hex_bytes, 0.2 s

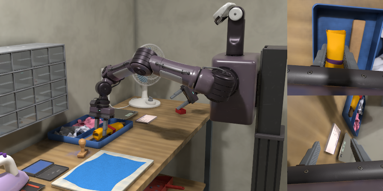R 172 479 1767, -82 50 -27, -48 -87 -15, 66. L -206 540 1466, -8 98 -15, -90 0 44, 31. Base. Camera 1405, 0 24 97, 100 1 0

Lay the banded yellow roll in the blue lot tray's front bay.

8008008008008008006767FE7FF83E800800800C32800800800
